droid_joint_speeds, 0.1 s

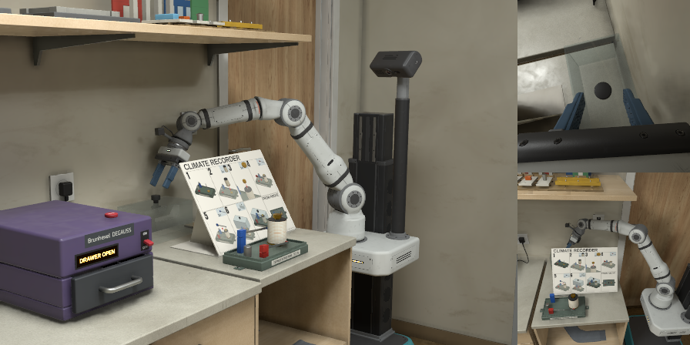R joints 29 32 68 15 50 -29, 718 -317 176, 54 -7 -84, -13 -99 0, 54. Torso joints 299. Camera 2297 1236 555, -80 -58 -15, -59 81 0

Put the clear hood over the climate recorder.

[-0.02, 0.14, 0.07, 0.09, -0.23, -0.07, 0.51, 0.000]
